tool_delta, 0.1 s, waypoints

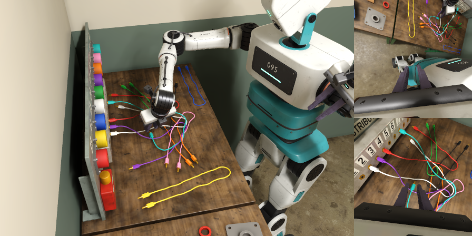R -107 886 971, -25 87 42, 86 0 51, 28. L 421 614 742, -23 91 34, -48 -41 78, 28. Base. Camera 953, 0 65 76, 100 0 0

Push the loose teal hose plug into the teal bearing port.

R503503517493498513496 L500500500501500500501 B500500500
